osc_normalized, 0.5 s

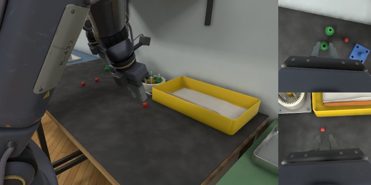R 458 -115 880, 42 0 -91, 0 -100 0, 27. L 647 304 866, 42 1 -91, 3 -100 1, 27. Base. Camera 60 -515 1144, 64 65 -41, 71 -71 -1

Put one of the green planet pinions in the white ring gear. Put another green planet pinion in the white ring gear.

[0.000, 0.000, 0.000, 0.000, 0.000, 0.000, 0.51, 0.001, 0.000, -0.070, 0.010, -0.006, 0.000, 0.51, 0.000, 0.000, 0.000]
